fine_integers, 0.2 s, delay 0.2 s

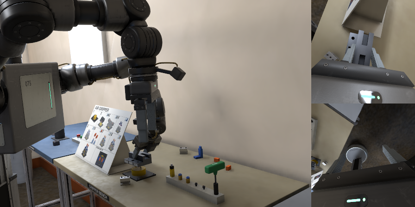R 562 -294 331, 0 0 -100, 0 -100 0, 110. L 407 288 94, -47 46 -75, 69 72 0, 44. Base. Camera 704 -1038 500, -16 98 -14, 99 15 -7
56184,-29389,33101,-31413,1,17,11000,40662,28825,9438,-9149,-22769,-3436,4397,0,0,0

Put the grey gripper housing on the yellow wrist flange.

56124,-29329,33176,-31412,7,4,11000,39648,29139,8466,-9473,-22320,-3679,3399,4,0,-2
